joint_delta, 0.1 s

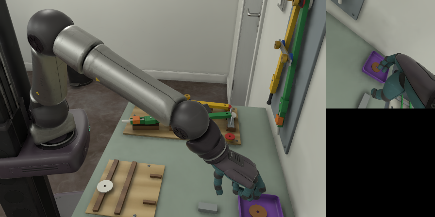R joints 57 33 21 81 8 35 -31, 551 -357 67, 0 0 -100, 96 -26 0, 52, tips 15 13 124, 24 80 125, 7 80 125, -10 40 64, -21 38 57. Torso joints 492. Base. Camera 335 -785 593, 9 83 -54, 99 -12 -1

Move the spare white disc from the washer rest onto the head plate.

R601406552646563469420501t500500500i500500500m500501500r500500502l500500502 B500500500
